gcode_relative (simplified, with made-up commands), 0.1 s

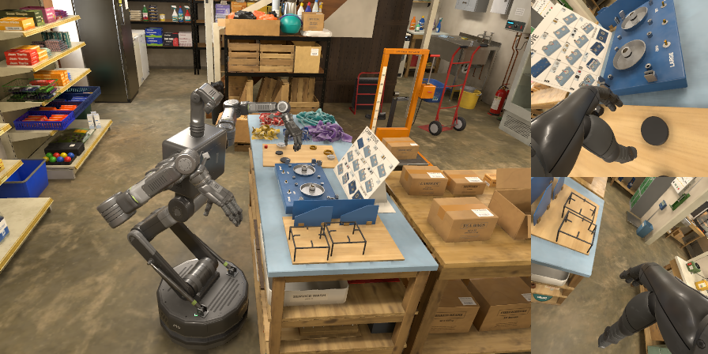R 390 -401 243, 0 0 -100, 99 17 0, 96, tips 15 -12 123, 21 106 124, 4 106 125, -13 107 122, -28 104 102. L 285 530 101, 0 0 -100, -88 47 0, 73, tips 15 -2 124, 24 -90 125, 6 -91 125, -10 -40 66, -21 -39 60. Base. Camera 919 -1264 962, -35 80 -49, 91 42 3

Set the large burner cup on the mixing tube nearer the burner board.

T2 G91 G1 X-15.7 Y19.6 Z-2.0 A0.0 B0.0 C2.1 S73.4
